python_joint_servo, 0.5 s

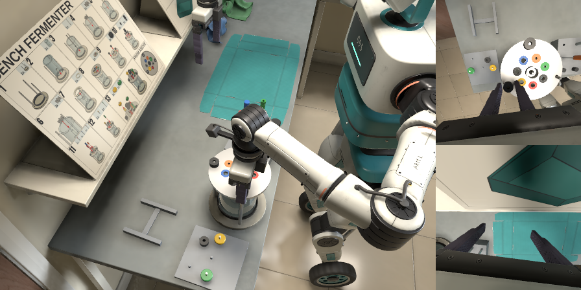R joints 103 37 -97 76 -80 94 -118, 550 -240 232, 0 0 -100, -39 -92 0, 128. L joints 97 61 -92 106 -85 93 -152, 442 304 190, -1 0 -100, -30 -96 0, 36. Torso joints 387. Base. Camera 501 791 973, 1 -63 -77, -100 -2 0
right.servo_j([1.799, 0.644, -1.687, 1.323, -1.398, 1.633, -2.068])
right.gripper.move(0.128)
left.servo_j([1.697, 1.060, -1.612, 1.847, -1.489, 1.625, -2.653])
left.gripper.move(0.036)
torso.move(0.387)
base.move(0.000, 0.000, 0.000)

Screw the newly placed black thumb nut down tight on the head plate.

right.servo_j([1.803, 0.643, -1.686, 1.320, -1.396, 1.638, -2.069])
left.servo_j([1.735, 1.057, -1.651, 1.844, -1.471, 1.617, -1.565])
torso.move(0.384)
base.move(0.000, 0.000, 0.001)
